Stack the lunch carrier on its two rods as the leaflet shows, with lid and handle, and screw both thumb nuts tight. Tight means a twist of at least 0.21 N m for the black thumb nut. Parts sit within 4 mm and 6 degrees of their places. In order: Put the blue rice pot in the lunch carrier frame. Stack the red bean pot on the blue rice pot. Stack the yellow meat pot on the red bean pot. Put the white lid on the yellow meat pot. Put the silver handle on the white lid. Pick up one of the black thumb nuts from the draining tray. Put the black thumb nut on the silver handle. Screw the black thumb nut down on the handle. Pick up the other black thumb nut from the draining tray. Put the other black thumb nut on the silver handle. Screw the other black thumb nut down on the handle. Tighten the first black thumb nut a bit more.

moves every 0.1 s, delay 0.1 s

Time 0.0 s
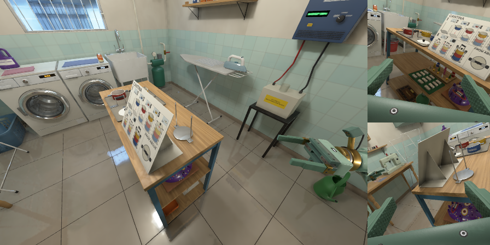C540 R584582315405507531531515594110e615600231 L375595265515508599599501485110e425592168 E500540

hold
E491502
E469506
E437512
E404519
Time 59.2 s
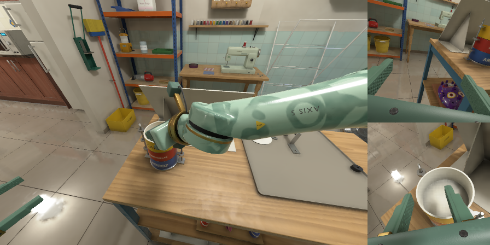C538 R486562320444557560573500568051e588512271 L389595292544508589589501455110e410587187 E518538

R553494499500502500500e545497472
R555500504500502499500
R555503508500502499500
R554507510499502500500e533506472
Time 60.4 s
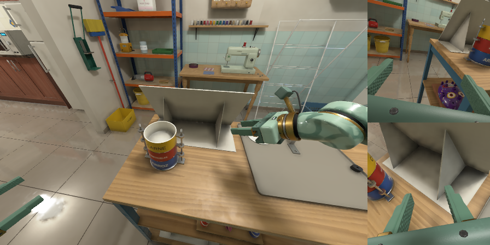C538 R553572333449557565579500562051e623521242 L389595292544508589589501455110e410588187 E518538

R549517517500502500500
R549517517500502500500
R549517516500503500500
R549517516
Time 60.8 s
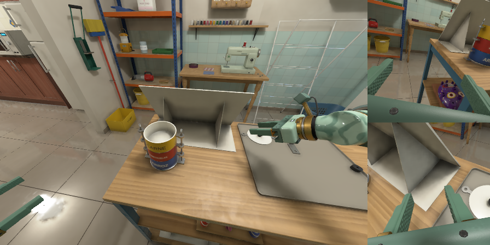C538 R574580340451557566581501559051e628535238 L389595292544508589589501455110e410588187 E518538

R548517516501502499500
R547516516501502499500
R544515515500502500500
R534512512500502500500
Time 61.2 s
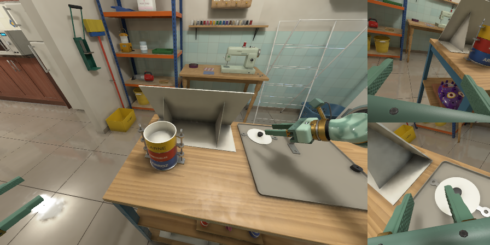C538 R595587347453557567582501557051e627544240 L389595292544508589589501455110e410588187 E518538

R523508508
R513503504
R505501501
R501500501
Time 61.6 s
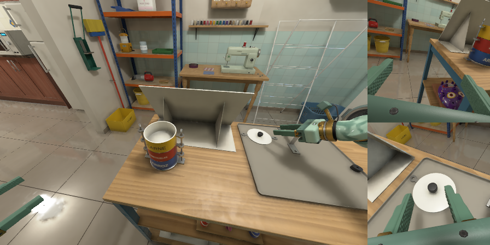C538 R604590350453557568583501556051e626547241 L389595292544508589589501455110e410588187 E518538

hold
hold
hold
R496506505
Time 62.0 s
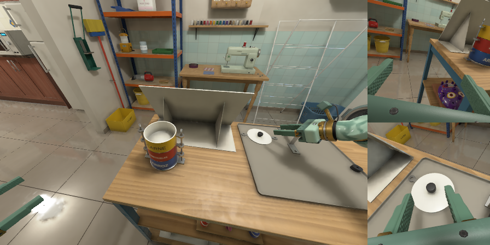C538 R604590350454557568583501556051e626547242 L389595292544508589589501455110e410588187 E518538

R491513512
R487519519
R485522521
R487522517
